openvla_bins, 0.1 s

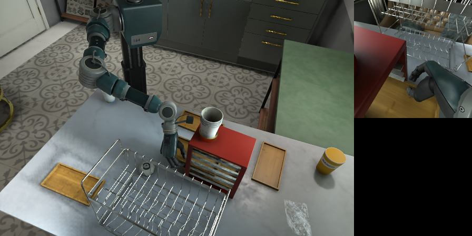R 22 175 1001, 46 63 63, -42 78 -47, 20, tips 15 29 124, 22 63 125, 9 64 125, -10 41 60, -21 38 56. Base. Camera 947, 5 -69 -73

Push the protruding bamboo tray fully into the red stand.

127 127 127 128 128 128 58 128 129 129 128 128 128 128 128 128 128 128 129 128 128 128 128 128 128
